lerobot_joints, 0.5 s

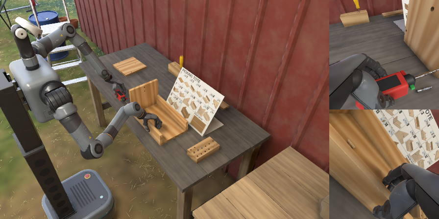R joints 4 32 -28 103 -4 -68 36, 542 -274 856, -1 -26 -97, 100 -4 0, 42, tips 17 17 124, 26 76 125, 6 76 125, -15 75 121. L joints 94 46 -137 94 153 8 11, 565 161 850, -18 -45 -87, -98 5 18, 35, tips 16 -19 124, 26 -70 124, 6 -71 125, -15 -72 120. Torso joints 748. Base. Camera -128 -1271 2048, 46 60 -66, 78 -62 -1
{"right_j1.pos": 3.5, "right_j2.pos": 31.6, "right_j3.pos": -28.4, "right_j4.pos": 103.3, "right_j5.pos": -3.9, "right_j6.pos": -67.9, "right_j7.pos": 36.0, "right_grip.pos": 44, "right_thumb_x.pos": 17.3, "right_thumb_y.pos": 17.2, "right_thumb_z.pos": 123.8, "right_index_x.pos": 26.1, "right_index_y.pos": 75.7, "right_index_z.pos": 125.2, "right_middle_x.pos": 5.6, "right_middle_y.pos": 76.2, "right_middle_z.pos": 124.6, "right_ring_x.pos": -15.1, "right_ring_y.pos": 75.4, "right_ring_z.pos": 121.2, "left_j1.pos": 93.9, "left_j2.pos": 46.1, "left_j3.pos": -136.8, "left_j4.pos": 94.1, "left_j5.pos": 153.3, "left_j6.pos": 8.1, "left_j7.pos": 10.8, "left_grip.pos": 36, "left_thumb_x.pos": 15.7, "left_thumb_y.pos": -19.0, "left_thumb_z.pos": 123.7, "left_index_x.pos": 25.6, "left_index_y.pos": -70.1, "left_index_z.pos": 124.2, "left_middle_x.pos": 5.6, "left_middle_y.pos": -70.9, "left_middle_z.pos": 124.5, "left_ring_x.pos": -14.8, "left_ring_y.pos": -71.9, "left_ring_z.pos": 120.3, "t1.pos": 748.1, "forward.pos": 0.0, "left.pos": 0.0, "turn_left.pos": 0.0}

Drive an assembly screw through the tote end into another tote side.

{"right_j1.pos": 4.0, "right_j2.pos": 31.6, "right_j3.pos": -28.0, "right_j4.pos": 106.1, "right_j5.pos": -3.3, "right_j6.pos": -71.0, "right_j7.pos": 35.2, "right_grip.pos": 44, "right_thumb_x.pos": 16.3, "right_thumb_y.pos": 16.9, "right_thumb_z.pos": 123.9, "right_index_x.pos": 26.0, "right_index_y.pos": 76.1, "right_index_z.pos": 125.1, "right_middle_x.pos": 5.6, "right_middle_y.pos": 76.3, "right_middle_z.pos": 124.6, "right_ring_x.pos": -15.0, "right_ring_y.pos": 75.4, "right_ring_z.pos": 121.1, "left_j1.pos": 94.0, "left_j2.pos": 46.3, "left_j3.pos": -136.8, "left_j4.pos": 94.3, "left_j5.pos": 153.3, "left_j6.pos": 8.1, "left_j7.pos": 10.7, "left_grip.pos": 21, "left_thumb_x.pos": 25.8, "left_thumb_y.pos": -73.0, "left_thumb_z.pos": 97.7, "left_index_x.pos": 22.8, "left_index_y.pos": -39.5, "left_index_z.pos": 111.4, "left_middle_x.pos": 5.6, "left_middle_y.pos": -50.4, "left_middle_z.pos": 115.8, "left_ring_x.pos": -17.8, "left_ring_y.pos": -66.9, "left_ring_z.pos": 119.7, "t1.pos": 748.2, "forward.pos": 0.0, "left.pos": 0.0, "turn_left.pos": 0.0}
